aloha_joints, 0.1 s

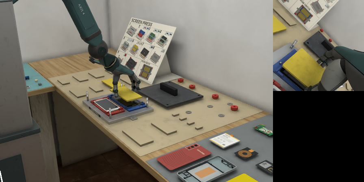R joints 91 46 112 -15 -2, 64 -555 58, -2 -1 -100, 1 -100 1, 68, tips 15 4 124, 21 87 125, 4 88 125. Torso joints 689. Base. Camera -1079 77 568, 80 -48 -36, -53 -85 -3
[1.589, 0.803, 1.950, -0.270, -0.031, 0.71, 0.015, 0.004, 0.124, 0.021, 0.087, 0.125, 0.004, 0.088, 0.125, 0.689, 0.000, 0.000, 0.000]

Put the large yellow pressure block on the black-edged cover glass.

[1.594, 0.841, 1.936, -0.295, -0.035, 0.56, 0.015, 0.012, 0.124, 0.021, 0.083, 0.126, 0.004, 0.085, 0.125, 0.689, 0.000, 0.000, 0.000]
